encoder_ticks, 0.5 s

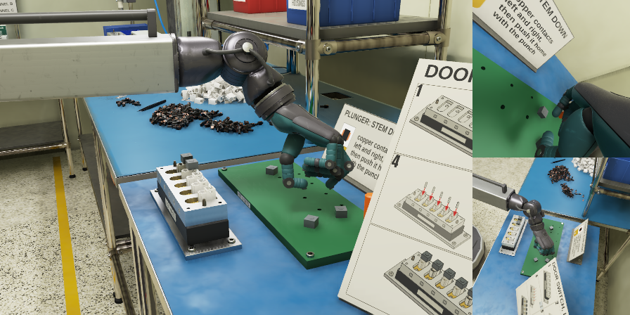R joints 9 89 253 -29 -58 16, 854 -203 53, -14 -31 -94, 92 -39 -1, 10, tips 18 27 104, 18 69 105, 7 36 87, -8 31 78, -18 32 70. Torso joints 584. Base. Camera 504 -839 368, 31 89 -34, 94 -34 -4
2147,3057,253,1718,1387,2231,10,18,27,104,18,69,105,7,36,87,-8,31,78,-18,32,70,584,0,0,2048

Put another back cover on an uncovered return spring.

2158,3041,291,1699,1394,2267,11,17,27,104,18,69,105,7,36,87,-8,31,77,-18,33,70,584,0,0,2048
